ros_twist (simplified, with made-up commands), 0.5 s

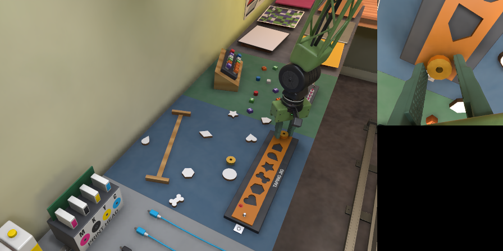R 552 -165 27, 0 0 -100, 73 68 0, 36. Base. Camera 449 649 753, 37 -65 -67, -87 -50 -1

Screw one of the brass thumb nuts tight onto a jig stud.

twist: {linear: {x: -0.001, y: 0.000, z: -0.001}, angular: {x: 0.00, y: 0.00, z: 0.35}}
gripper: {position: 0.036}
cmd_vel: {linear: {x: 0.000, y: 0.000}, angular: {z: 0.000}}
